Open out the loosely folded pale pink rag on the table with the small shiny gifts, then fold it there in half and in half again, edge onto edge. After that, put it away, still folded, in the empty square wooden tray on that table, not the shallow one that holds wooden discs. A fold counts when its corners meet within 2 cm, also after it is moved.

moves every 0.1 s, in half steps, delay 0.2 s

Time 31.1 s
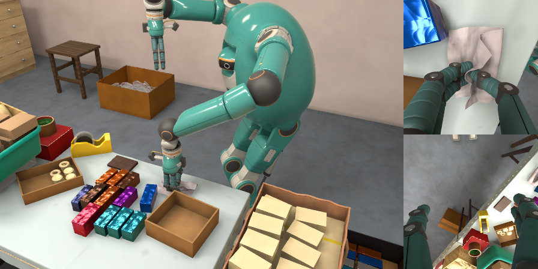C532 R458613560499600500521500402126t500425646i512574647m488574647e458581630 L477691472501600503534497594000t500508646i512494647m488493646e541595458

L497482495t500512500i500488500m500488500
L498476496t500504500i500496500m500496500
L500470500t500510500i500490500m500490500
L504470508504500498500t500508500i500492500m500492500
L506470521511500496500
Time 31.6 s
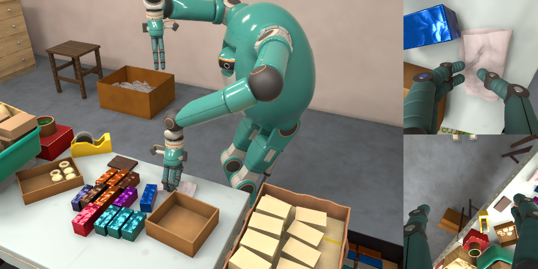C532 R458613560499600500521500402126t500425646i512574647m488574647e458581630 L476687470495599487534514593021t500520646i512482646m488482646e541592458

L510470529515500494500t500503500
L510476529515500494500
L508484525514500496500
L504492514
hold
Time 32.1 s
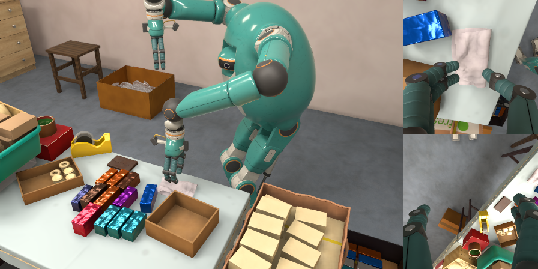C532 R458613560499600500521500402126t500425646i512574647m488574647e458581630 L479679476499600497535503594036t500527646i512474646m488474646e544588458

L500500500501500498500
hold
hold
L500502500500488500500t500504500i500496500m500495500
L502502501499474502500
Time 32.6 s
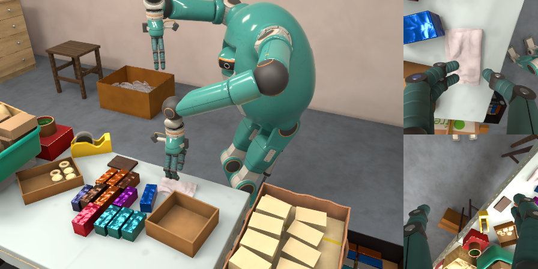C532 R458613560499600500521500402126t500425646i512574647m488574647e458581630 L479678477500600500535500594036t500527646i512474646m488474646e544588458

L500504503499458502500i500496500
L500506503500442500500
L501508506500428500500t500501500
L501508506499418502500
L501508506499416502500e497500500
